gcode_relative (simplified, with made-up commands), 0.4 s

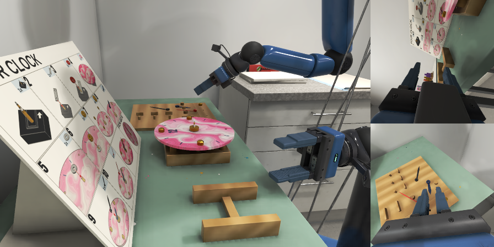R 466 -254 931, 74 -28 -62, -35 -94 0, 20. L 368 262 921, 96 28 0, 0 0 -100, 60. Base. Camera 574 682 1157, -6 -93 -36, -100 6 1

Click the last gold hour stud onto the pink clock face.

T1 G91 G1 X-6.3 Y-29.0 Z-24.9 A0.1 B-0.1 C-2.6 S20.5
